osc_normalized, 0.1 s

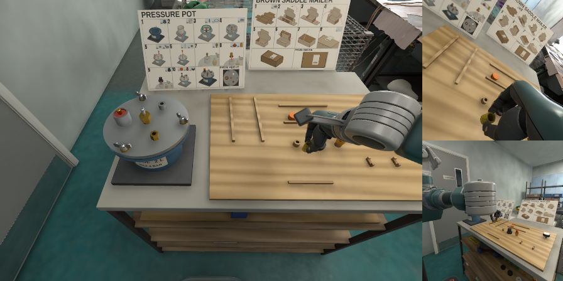R 438 -261 130, 0 0 -100, 99 -17 0, 7, tips 15 31 124, 16 61 125, 7 45 63, -10 43 55, -22 42 51. Base. Head 0 52. Camera 127 -5 540, 62 0 -78, 0 -100 0

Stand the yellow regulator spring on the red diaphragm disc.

[0.041, 0.136, 0.039, 0.000, 0.002, 0.074, 1.00, 0.000, 0.000, 0.000, 0.000, 0.000, 0.000, 0.000, 0.000, 0.000, 0.000, 0.000, 0.000, 0.000, 0.000, 0.000, 0.000, 0.000, 0.000, 0.000, 0.000]
